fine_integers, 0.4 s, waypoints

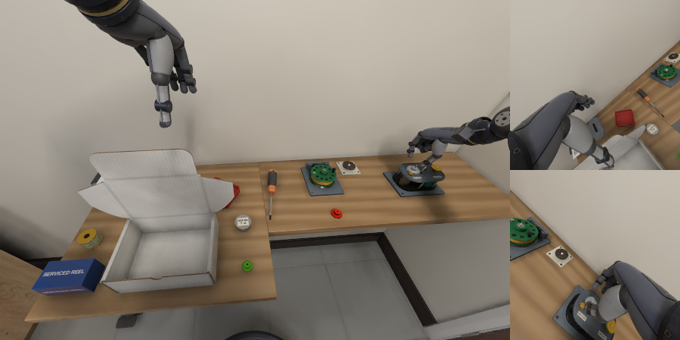R 633 -476 130, 3 1 -100, 95 31 3, 15, tips 15 25 124, 15 68 125, 7 44 74, -10 41 66, -21 39 59. L 434 146 395, 0 0 -100, -100 0 0, 96, tips 15 12 123, 21 -106 124, 4 -106 125, -13 -107 122, -28 -104 102. Base. Camera 132 5 538, 72 4 -70, 6 -100 0
63334,-47595,12958,18271,25264,389,1546,1477,2538,12421,1528,6813,12507,666,4356,7389,-967,4070,6564,-2149,3915,5920,43429,14636,39477,22207,-22208,-8,9600,1507,1202,12308,2108,-10566,12424,400,-10619,12530,-1252,-10691,12154,-2812,-10437,10222,0,0,0

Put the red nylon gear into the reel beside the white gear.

56390,-34631,9693,17667,25674,658,1491,1500,2568,12422,1519,6830,12506,660,4373,7331,-968,4069,6543,-2105,3837,5852,43450,14664,39471,22210,-22206,-2,9600,1507,1202,12308,2108,-10566,12423,400,-10619,12530,-1252,-10691,12154,-2812,-10437,10222,2,0,-1
